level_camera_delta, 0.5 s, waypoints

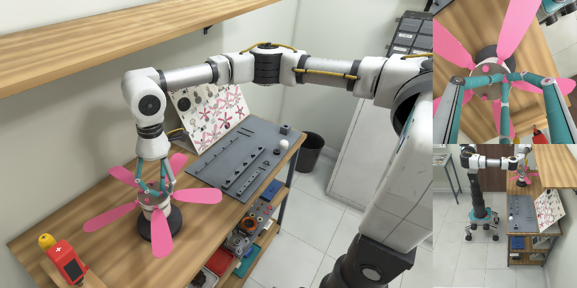R -156 568 511, 0 100 -2, -11 -2 -99, 7, tips 0 -9 199, 9 5 199, -9 5 199. Base. Camera 1544, 0 61 79, 100 0 0

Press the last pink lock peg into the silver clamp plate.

R501510499501500503506t500516494i478488490m523487489 B500500500
